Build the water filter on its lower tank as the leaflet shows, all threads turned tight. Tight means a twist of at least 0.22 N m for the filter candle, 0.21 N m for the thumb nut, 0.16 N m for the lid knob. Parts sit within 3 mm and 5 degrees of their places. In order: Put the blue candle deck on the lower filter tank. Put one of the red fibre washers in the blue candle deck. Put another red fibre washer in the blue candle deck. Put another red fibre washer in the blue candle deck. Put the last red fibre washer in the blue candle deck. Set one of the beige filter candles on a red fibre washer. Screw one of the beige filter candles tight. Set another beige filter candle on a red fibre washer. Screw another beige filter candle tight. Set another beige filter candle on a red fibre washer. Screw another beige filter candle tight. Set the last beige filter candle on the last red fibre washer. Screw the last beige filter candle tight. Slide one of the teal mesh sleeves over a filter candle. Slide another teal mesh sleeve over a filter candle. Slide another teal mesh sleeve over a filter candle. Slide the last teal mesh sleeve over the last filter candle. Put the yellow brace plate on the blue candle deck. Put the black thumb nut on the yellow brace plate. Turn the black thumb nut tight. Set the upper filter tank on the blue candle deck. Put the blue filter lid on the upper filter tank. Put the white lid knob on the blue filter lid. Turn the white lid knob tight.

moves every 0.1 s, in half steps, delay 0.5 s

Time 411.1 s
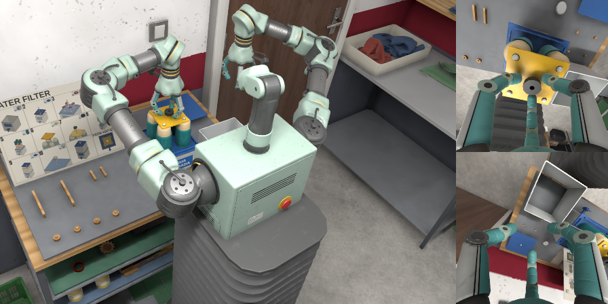C542 R534723590500600500414500449059t500462646i532518646m467519646e601685584 L476737555500600500510500600040t500528647i524486647m476486647e434679498

L501496497501370502500
L501498497500370500500
L501496497501370502500
L500498496500370500500
L500498496500374500500e501536509
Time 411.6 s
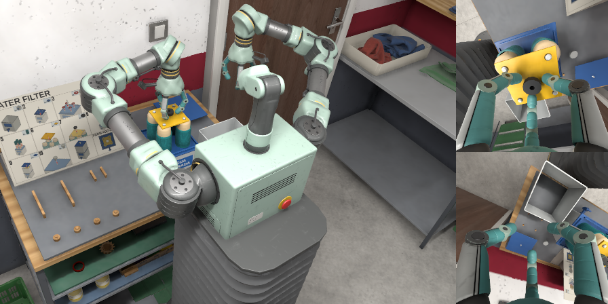C542 R534723590500600500414500449059t500462646i532518646m467519646e601685584 L476737555500600500421500561040t500528647i524486647m476486647e433683499

L500498496502388499500
L500498496500410500500t500495500i495503500m504502500
L500498496500444500500t500494500
Lt500494500i495503500m504502500
Lt500494500i494503500m504503500
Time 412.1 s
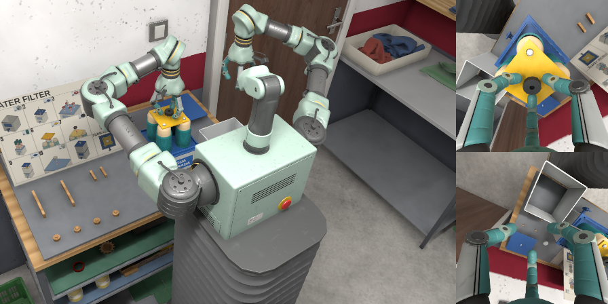C542 R534723590500600500414500449059t500462646i532518646m467519646e601685584 L476737555500600500406499466040t500528647i524486647m476486647e433689500

L499498498500506500500t500499500m504503500
L499498498500534500500i498501499m505503500
L499498498500566500500t500494497i494504496m505503497
L501498497500598500500t500489496i489507494m510504495
L500498496500616500500t500488495i487508493m512504494
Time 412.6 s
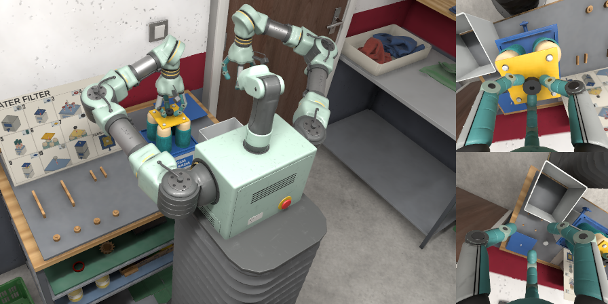C542 R534723590500600500414500449059t500462646i532518646m467519646e601685584 L476737555500600500435500424030t500523647i520489647m480488647e433694501

L500498496500626500500t500491496i490507495m509503496
L500496496500630500500i490508495
L500496496500630500500t500492497
L500496496500630500500m510502496
L500496496500630500500
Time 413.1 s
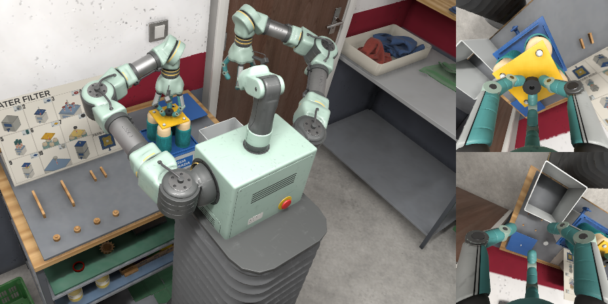C542 R534723590500600500414500449059t500462646i532518646m467519646e601685584 L476737555500600499410499457026t500521647i518489647m481491646e433691501

L500496496499630498500e503486498
L500498496499630498500
L500498496500630500500t500491496i489510494m512503495
L500496496500630500500
L500496496500632500500t500490496i488511493m514504494
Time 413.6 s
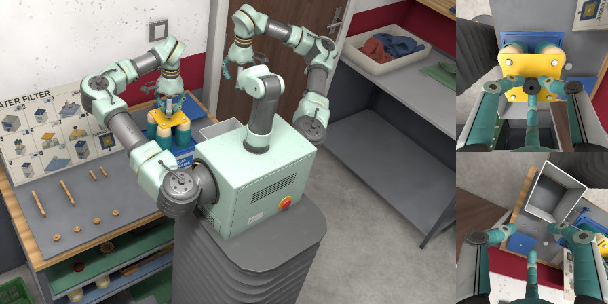C542 R534723590500600500414500449059t500462646i532518646m467519646e601685584 L476737555499600500415499553025t500520647i518489647m481490646e433685499

L500498496500630500500t500489495i486511492
L500498496500630500500
L498496497500630500500
L498496497500630500500i487511493
L498496497499630498500
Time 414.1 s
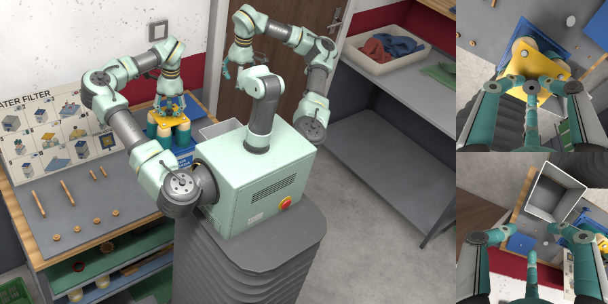C542 R534723590500600500414500449059t500462646i532518646m467519646e601685584 L476738555499600500500500600025t500520647i518489647m482490646e434680499

L498496497500630500500
L499498498500630500500
L499498498500632500500
L499496498500632500500e504498502
L499496498500630500500
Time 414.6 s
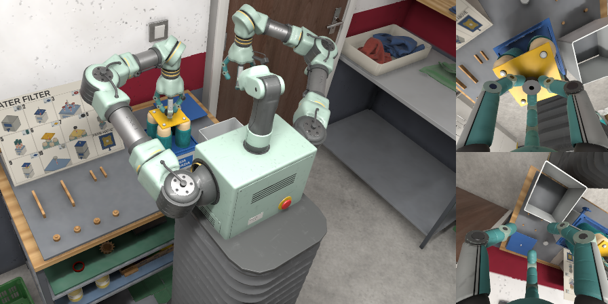C542 R534723590500600500414500449059t500462646i532518646m467519646e601685584 L476738555499600500585501553025t500520646i518490647m482490646e435676498

L499498498500628500500
L499496498500626500500
L501496497500612500500
L501496497500590500500
L501496497500556500500
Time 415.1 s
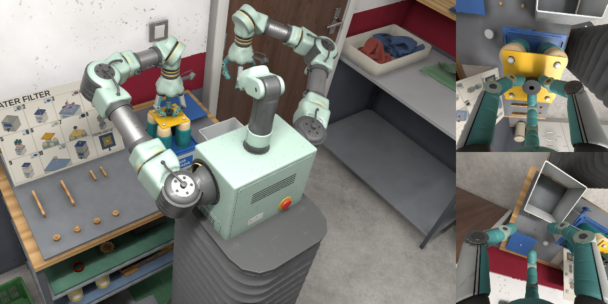C542 R534723590500600500414500449059t500462646i532518646m467519646e601685584 L476738555499600500590501456025t500520646i518490647m482490646e436673497

hold
L501496497500508500500
hold
hold
Lt500492497i489508495m511503496
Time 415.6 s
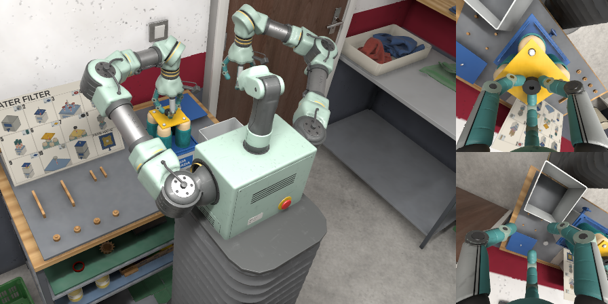C542 R534723590500600500414500449059t500462646i532518646m467519646e601685584 L476738555499600500526500403025t500520646i518490647m482490646e436672497

Lt500497499i496503499m504501499
Lt500501500i501500500m499500500
L501498497500496500500t500502500i502499500m498499500
L501498497500468500500t500503500i503498500m497498500
L501498497500434500500t500504500i504498500m497497500
L500498496500402500500t500505500i504497500m496497500
L500498496500384500500
L500498496502374499500
L500498496502370499500
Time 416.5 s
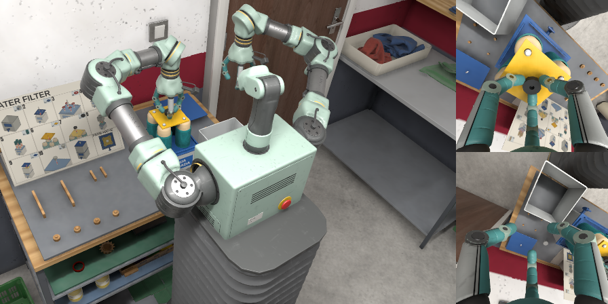C542 R534723590500600500414500449059t500462646i532518646m467519646e601685584 L476738555500600500519500402028t500522647i519489647m481490647e437671497

L500498496500370500500e494522506
L498498497500370500500
L501498497501370502500
L500498496501370502500
L500498496501370502500
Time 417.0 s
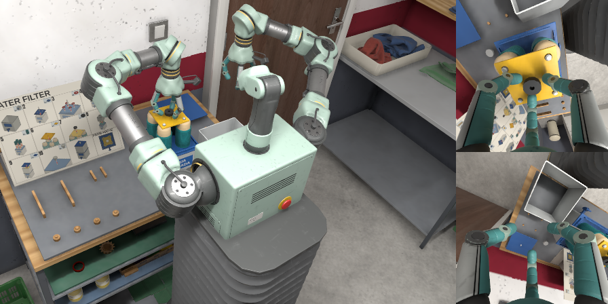C542 R534723590500600500414500449059t500462646i532518646m467519646e601685584 L476738555500600500579500439039t500528647i524486647m476486647e436672497

L500498496500368500500
L501498497502368499500
L501498497502370499500
L500498496500370500500
L500496496500370500500
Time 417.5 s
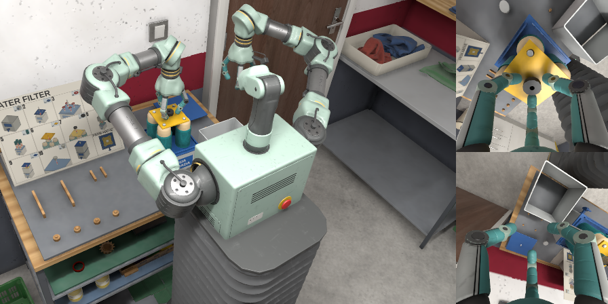C542 R534723590500600500414500449059t500462646i532518646m467519646e601685584 L476738555499600500594501535040t500528647i524486647m476486647e435676498

L500496496500370500500
L501498497501370502500e498528508
L501498497501370502500
L501498497500370500500
L500498496500370500500
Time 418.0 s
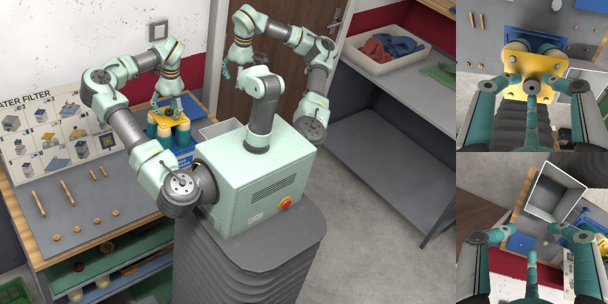C542 R534723590500600500414500449059t500462646i532518646m467519646e601685584 L476738555500600500530500595040t500528647i524486647m476486647e434679498

L500498496500370500500
L498498497500370500500
L501498497500370500500
L501498497500370500500
L501498497501374502500
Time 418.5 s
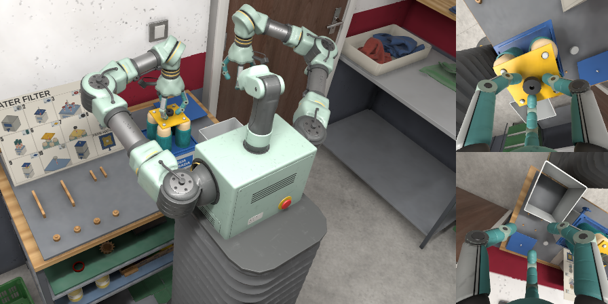C542 R534723590500600500414500449059t500462646i532518646m467519646e601685584 L476738555499600500428500569040t500528647i524486647m476486647e433684499

L500498496501388502500
L500498496501410502500t500495500i495503500m504502500e501528506
L500496496502444499500t500494500
Lt500494500i495503500m504502500
L498498497500494500500t500494500i495503500m504503500
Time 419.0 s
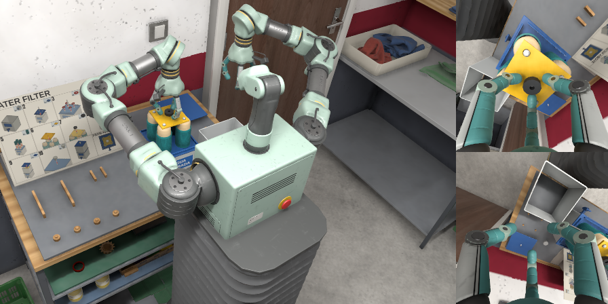C542 R534723590500600500414500449059t500462646i532518646m467519646e601685584 L476738555500600499403500475040t500528647i524486647m476486647e433689500

L498498497500506500500t500495500m504503500
L501498497500534500500t500498499i498501499m501500500
L501498497500566500500t500495497i493504496m506503497
L501498497500598500500t500491495i488508493m511506494
L498498497500616500500t500487494i486510492m515508492
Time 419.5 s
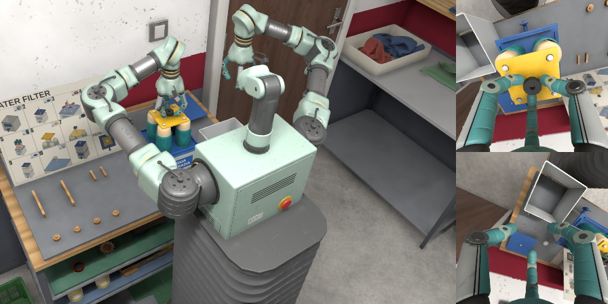C542 R534723590500600500414500449059t500462646i532518646m467519646e601685584 L476738555500600500435500424031t500523647i520488647m479488647e433694501

L498498497500626500500t500488495i487509493m514507493
L498496497500630500500
L501496497500630500500i487510493m513507494
L501496497500630500500
L501496497500630500500
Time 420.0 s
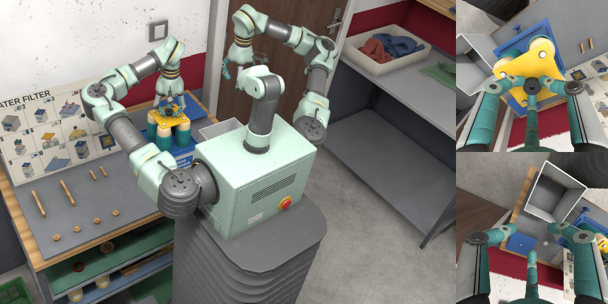C542 R534723590500600500414500449059t500462646i532518646m467519646e601685584 L476738555500600500414500449026t500521647i517489646m481489646e433691501

L501496497500630500500
L501496497500630500500e503486498
L501496497500630500500
L501496497499632498500
L501496497499632498500
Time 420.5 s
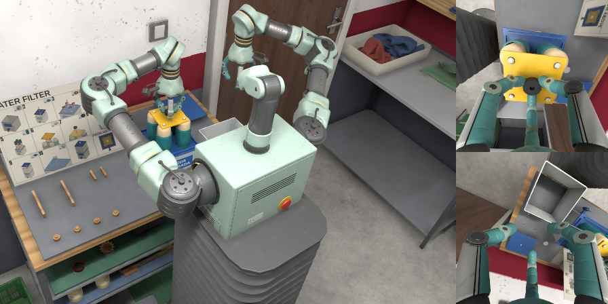C542 R534723590500600500414500449059t500462646i532518646m467519646e601685584 L476738555499600500410500544025t500520646i517489646m482489646e433685499

L500496496500630500500
L500496496500630500500
L500496496500630500500
L500498496500630500500i488511493
L500496496500630500500
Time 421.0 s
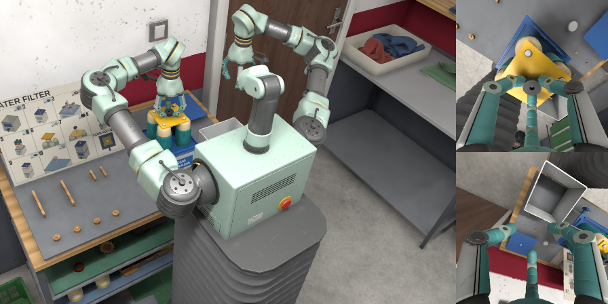C542 R534723590500600500414500449059t500462646i532518646m467519646e601685584 L476738555499600500480500598025t500520646i517489646m482489646e434680499

L500496496500630500500
L501496497499630498500
L500498496499630498500
L500496496500630500500e504498502
L500496496500630500500
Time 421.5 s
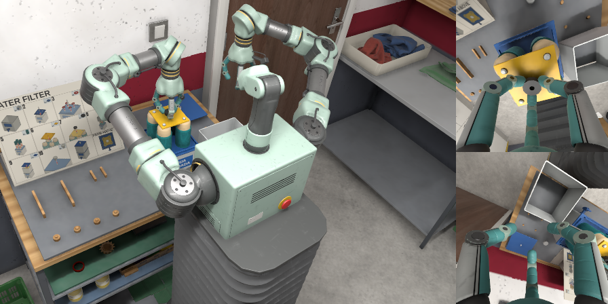C542 R534723590500600500414500449059t500462646i532518646m467519646e601685584 L476738555499600500573501569025t500520646i517489646m481489646e435676498

L500496496500630500500
L500496496500626500500
L500498496500612500500
L500496496500590500500
L500496496500556500500
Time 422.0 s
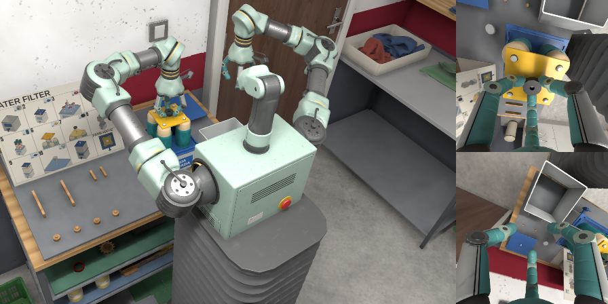C542 R534723590500600500414500449059t500462646i532518646m467519646e601685584 L476738555500600500594500465025t500520646i517490646m482489646e436673497

L500496496500526500500
hold
hold
hold
Lt500494498i494506497m507504497
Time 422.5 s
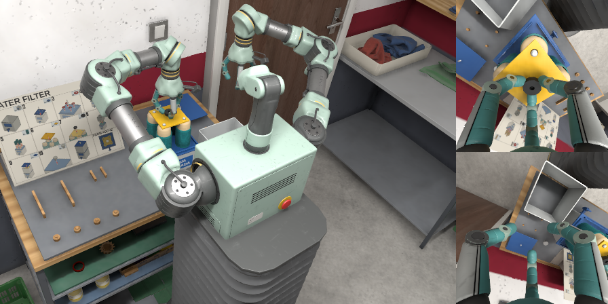C542 R534723590500600500414500449059t500462646i532518646m467519646e601685584 L476738555500600500536500407025t500520646i517489646m482489646e436672497

Lt500500499i499500500m501500500
Lt500502500i501499500m499499500
L500498496500496500500t500503500i502499500m498499500
L501498497500468500500t500503500i503499500m497498500
L499498498500436500500t500505500i505498500m495498500
L499498498500402500500m496498500
L500498496500384500500t500503500m498499500
L500498496500374500500
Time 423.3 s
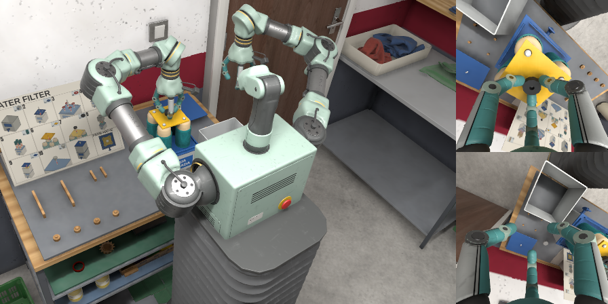C542 R534723590500600500414500449059t500462646i532518646m467519646e601685584 L476738555500600500520500402028t500522646i518488647m481488647e436671497

L500498496501370502500
L500498496501370502500e496518505
L500498496503370501500
L500498496502370499500
L499498498502370499500
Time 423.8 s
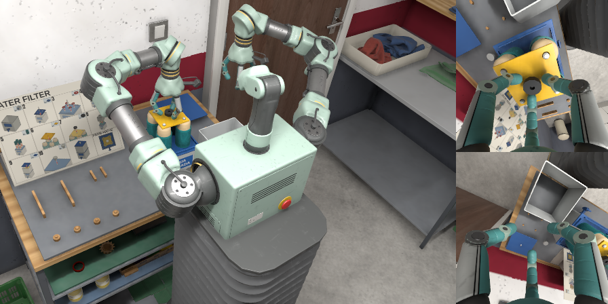C542 R534723590500600500414500449059t500462646i532518646m467519646e601685584 L476738555500600499573500431039t500527647i524486647m476486647e436672497

L501498497500370500500
L501496497500370500500
L500496496500370500500
L500498496500370500500
L500498496501370502500e497524507
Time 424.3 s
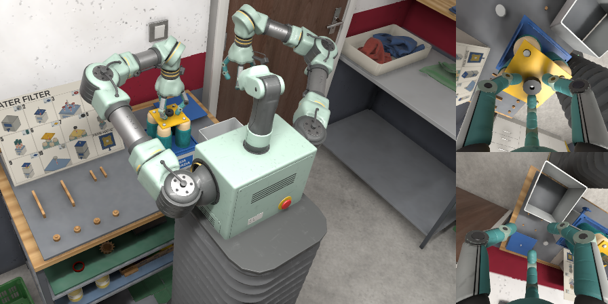C542 R534723590500600500414500449059t500462646i532518646m467519646e601685584 L476738555500600500597500525040t500528647i524486647m476486647e435675497

L500498496501368502500
L501498497501368502500
L501498497500370500500
L501498497502370499500
L500498496502370499500
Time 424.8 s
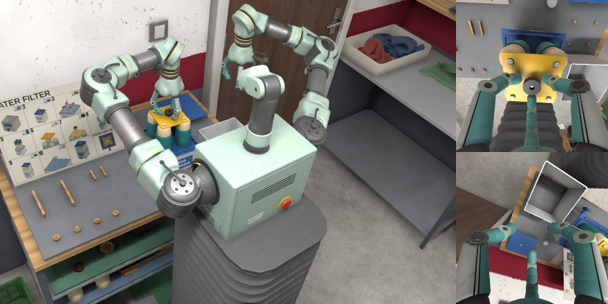C542 R534723590500600500414500449059t500462646i532518646m467519646e601685584 L476738555500600500530500595040t500528647i524486647m476486647e434678498

L500498496500370500500
L500498496500370500500
L501498497500370500500e502530511
L501498497500370500500
L501498497500370500500
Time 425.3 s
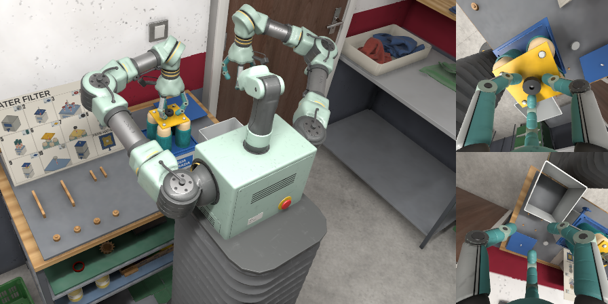C542 R534723590500600500414500449059t500462646i532518646m467519646e601685584 L476738555500600500435500576040t500528647i524486647m476486647e434682499

L500498496501374502500
L500498496501390502500
L500498496500410500500t500496500i496503500m503502500
L499496498500444500500t500495500i495503500m509505500
Lt500495500i495503500m504503500
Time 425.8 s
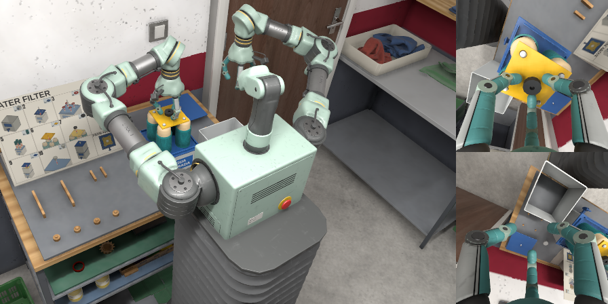C542 R534723590500600500414500449059t500462646i532518646m467519646e601685584 L476738555500600500400500495040t500528647i524486647m476486647e433688500

Lt500495500i495503500m504503500
L500498496502506499500t500495500i496503500m500501500
L500498496502534499500t500498499i496502498m503502499
L500498496500566500500t500495497i492505495m509505496
L498498497500598500500t500491495i487508492m514507493
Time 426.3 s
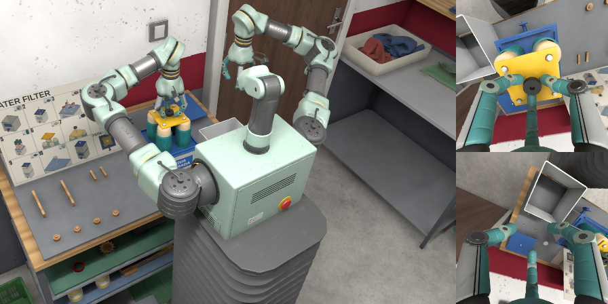C542 R534723590500600500414500449059t500462646i532518646m467519646e601685584 L476738555500600500435499424031t500524647i521488647m480488647e433692501

L498498497500616500500t500490496i487510493m515508493
L498496497500626500500t500492497i490508495m512506495e503478498
L500496496500630500500t500493498i491507496m510505496
L500496496500630500500t500492497i489508495m511506495
L498496497500630500500t500493497i491508495m510506495
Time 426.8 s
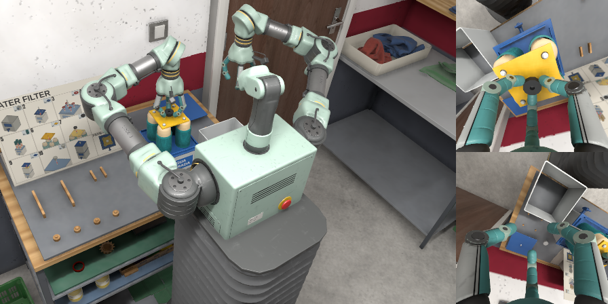C542 R534723590500600500414500449059t500462646i532518646m467519646e601685584 L476738555500600500418500442026t500521646i518488647m482490647e433691501

L498496497500630500500i492507496m509505496
L499498498500630500500i491508495m510505495
L499496498500630500500i490509494m512506494
L499496498500630500500i491508495m510506495
L499496498500630500500t500492497i489509495m511507495
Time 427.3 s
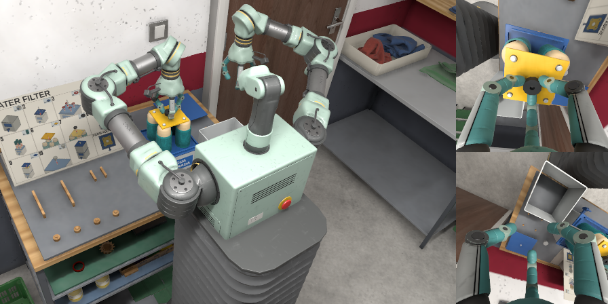C542 R534723590500600500414500449059t500462646i532518646m467519646e601685584 L476738555500600500407500535025t500521646i518489647m482490646e433686500

L501496497500630500500i488509494m513507494e504490500
L501498497500630500500t500491496i487510493m514508493
L501498497500630500500
L501496497500632500500t500492497i490509495m511506495
L501496497500632500500t500494497i491508495m510506495
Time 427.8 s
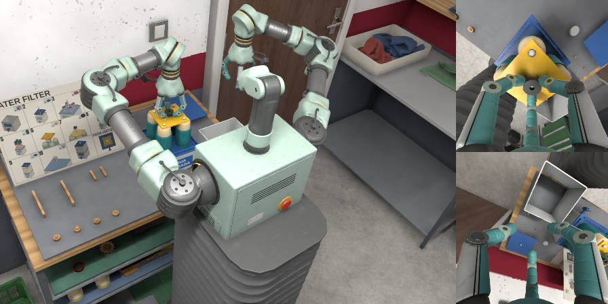C542 R534723590500600500414500449059t500462646i532518646m467519646e601685584 L476738555500600500480500598025t500521646i518489647m483490646e434680498

L501496497500630500500t500492497i490509494m511506494
L501498497499630498500t500493497i491508495m510506495
L501498497499630498500t500492497i490509495m511506495
L501496497500630500500t500493497i491508495m510506495
L501496497500630500500t500492497i490509495m511506495
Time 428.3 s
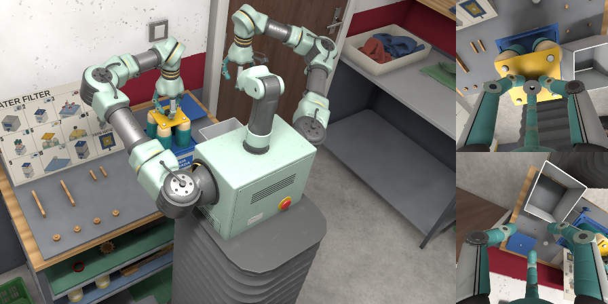C542 R534723590500600500414500449059t500462646i532518646m467519646e601685584 L476738555499600500573501569025t500521646i518489647m483489646e435677498

L501496497500630500500t500494498i492507496m509505496
L500498496500630500500t500493497i491508495m511506495
L501498495500626500500t500491496i489509494m512507494
L501498495500612500500t500493498i492507496m510505496
L500498496500590500500t500494498m509505496
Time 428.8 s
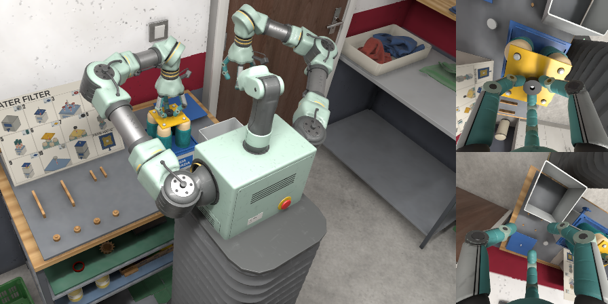C542 R534723590500600500414500449059t500462646i532518646m467519646e601685584 L476738555500600500599500485025t500521646i518489647m482490646e436674497

L500496496500556500500t500493497i491508495m511506495
Lt500493497i492508496m509505496
hold
hold
L500498496500500500500
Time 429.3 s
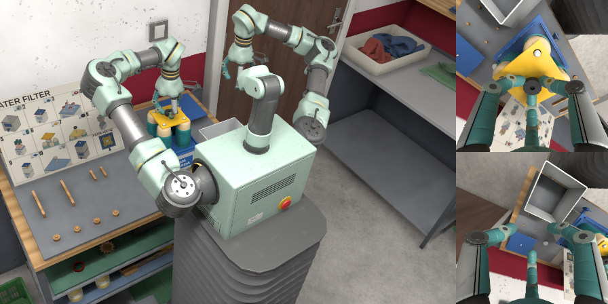C542 R534723590500600500414500449059t500462646i532518646m467519646e601685584 L476738555500600500543500410025t500521646i518489647m483490646e437671497

hold
Lt500497499i496504498m505503498
Lt500501500i499500500m500501500
Lt500502500i501499500m499499500
Lt500503500i502499500m498499500
L500498496500484500500t500504500i503499500m497498500
L500498496500452500500t500504500i505497500m495497500
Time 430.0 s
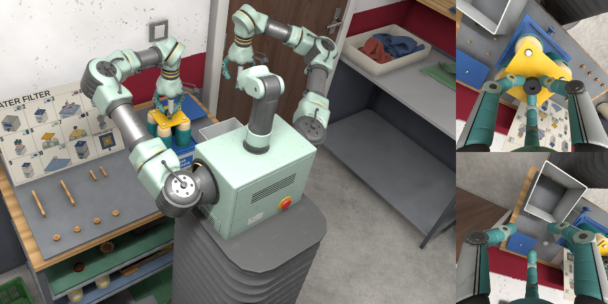C542 R534723590500600500414500449059t500462646i532518646m467519646e601685584 L476738555500600500520500402027t500522646i519489647m482489647e437671497

L501498497500418500500i504498500e496516505
L501496497500392500500m497499500
L499498498500378500500t500501500
L500498496502372499500
L500498496503370501500
L500496496501370502500
L500496496500370500500
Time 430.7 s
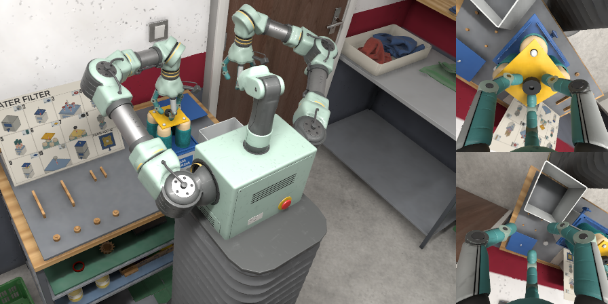C542 R534723590500600500414500449059t500462646i532518646m467519646e601685584 L476738555500600500543500410037t500527646i523486647m477486647e437671497

L501498497500370500500
L499498498502370499500
L500498496500368500500
L500498496500368500500
L500498496501370502500e497522507
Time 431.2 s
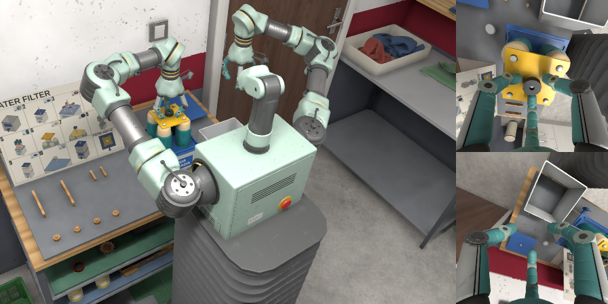C542 R534723590500600500414500449059t500462646i532518646m467519646e601685584 L476738555499600500599501485039t500528646i524486647m476486647e436674497

L500498496501370502500
L501498497501370502500
L501498497502370499500
L501498497502370499500
L500498496500370500500
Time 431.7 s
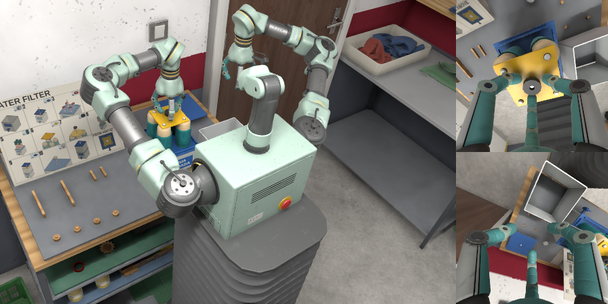C542 R534723590500600500414500449059t500462646i532518646m467519646e601685584 L476738555500600500565500576039t500528646i524486647m476486647e435676498

L500496496500370500500
L501498497500370500500
L501498497500370500500e497532507
L500498496500370500500
L500498496500370500500
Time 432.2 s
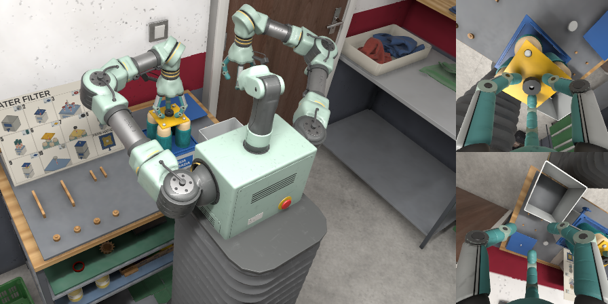C542 R534723590500600500414500449059t500462646i532518646m467519646e601685584 L476738555500600500470500595039t500528646i524486647m476486647e434681498

L498498497501370502500
L501498497501370502500
L501496497500380500500
L501498497500398500500
L498498497500428500500t500492501i495503500m505503500
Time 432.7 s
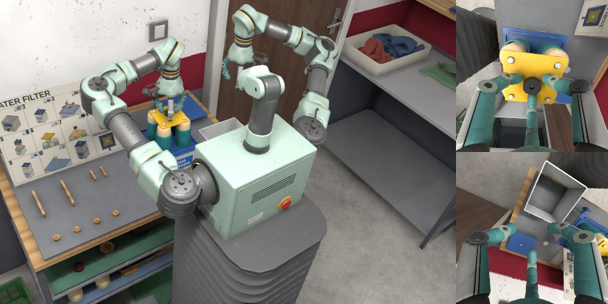C542 R534723590500600500414500449059t500462646i532518646m467519646e601685584 L476738555500600500403500525039t500528646i524486647m476486647e433686500

L500498496500462500500t500490501
L500498496500486500500t500495500i495503500
Lt500498499i495503499m505503499
L501498497502518499500t500494498i495503498m504503498
L501498497502550499500t500488496i488507494m511506495
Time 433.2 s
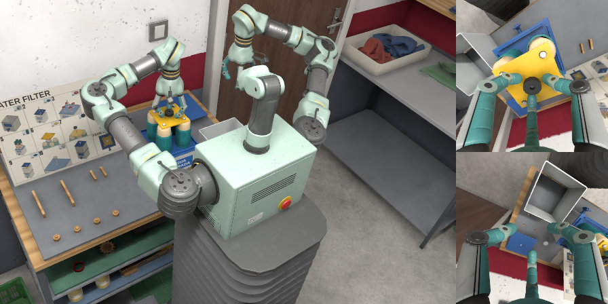C542 R534723590500600500414500449059t500462646i532518646m467519646e601685584 L476738555500600500423499436039t500528646i524486647m476486647e433691501

L500496496500584500500t500483493i482510490m517509491
L499496498500608500500t500482492i482511490m519510490
L499496498500622500500t500486494i485510492m516509492
L502496499500628500500t500489495i489509494m513507494e503482498
L501496497500630500500t500487494i486509492m515508492
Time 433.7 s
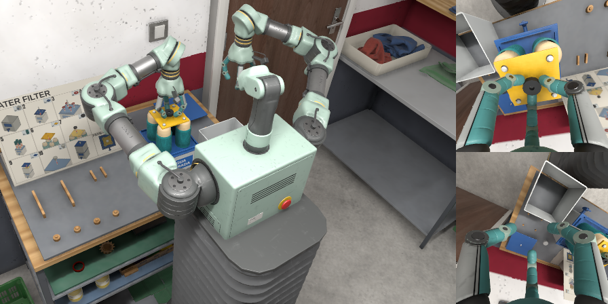C542 R534723590500600500414500449059t500462646i532518646m467519646e601685584 L476738555500600500434499425028t500522647i519489647m481490647e433692501

L501496497500630500500t500489495i488508494m513507494
L501496497500630500500t500487494i486509493m515508493
L502496496500630500500t500488495i488508494m513507494
L502496496499632498500
L501496495499632498500i487508493m514508493
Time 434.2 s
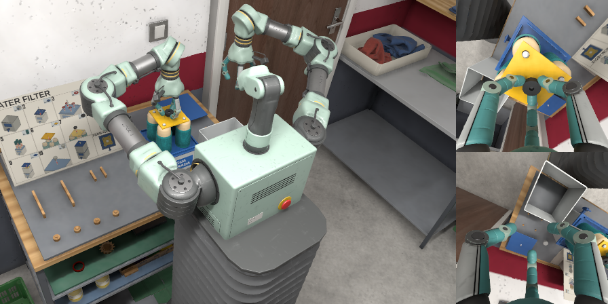C542 R534723590500600500414500449059t500462646i532518646m467519646e601685584 L476738555499600500400499495025t500519647i518489646m482490646e433687500

L501496495499630498500
L501496495500630500500t500486494i485510492m515509492
L501498495500630500500t500484493i483511491m517510491
L500496496500630500500t500486494i485510492m516509492
L500496496500630500500t500485493i483510491m517510491
